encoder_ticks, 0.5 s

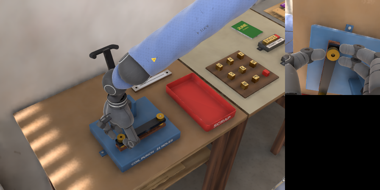R joints 146 -13 -130 104 -24 42 -157, 594 256 887, -1 0 -100, 99 17 -1, 28, tips 0 -26 159, 15 24 160, -15 24 160. Torso joints 445. Camera -11 579 1779, 58 -40 -71, -57 -82 -1
3710,1900,573,3229,1770,2526,258,28,0,-26,159,15,24,160,-15,24,160,445

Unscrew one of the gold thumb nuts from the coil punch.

3662,1933,629,3224,1665,2507,630,28,0,-25,159,15,24,160,-15,25,160,445
